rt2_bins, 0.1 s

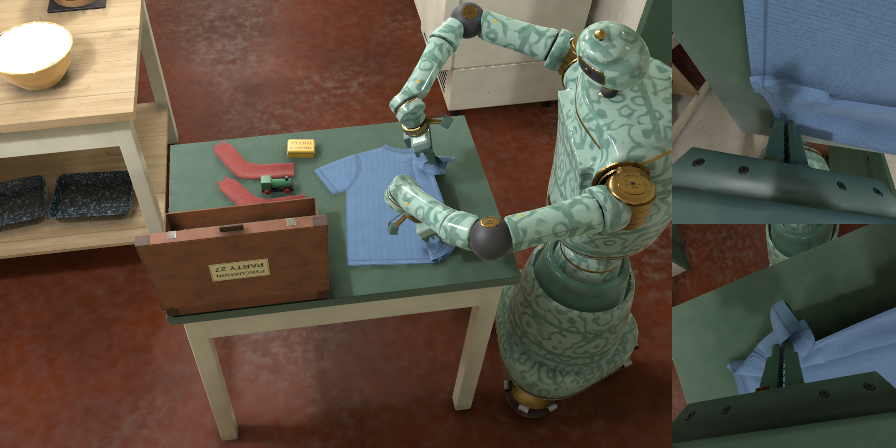R 466 -141 78, -38 -1 -93, -1 100 0, 4. L 442 114 47, -59 0 -81, 1 -100 0, 3. Base. Camera 687 1314 1542, 2 -64 -77, -100 -1 -2

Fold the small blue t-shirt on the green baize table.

0 135 128 128 128 128 128 240 132 129 127 127 130 128 255 128 128 128
